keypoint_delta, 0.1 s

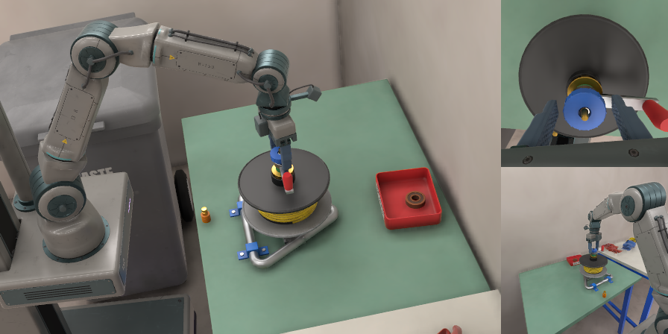R -71 1153 1280, 0 100 0, 33 0 -94, 62. Camera 1379, -8 68 73, 99 12 0

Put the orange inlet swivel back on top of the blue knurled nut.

R500494500500500500500500500
